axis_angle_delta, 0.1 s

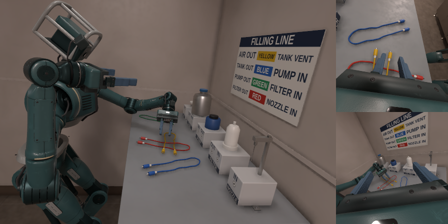R 300 -363 405, 80 60 -7, 59 -80 -8, 110. L 503 -33 91, -14 -69 -71, -98 20 0, 34. Base. Camera 351 -995 495, 15 95 -29, 99 -13 10

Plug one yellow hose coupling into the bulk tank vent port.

right position: 0.0 0.0 0.0
left position: -0.2 -1.6 -3.4; rotation: -0.70 -0.55 0.47 0.1
base: 0.0 0.0 0.0
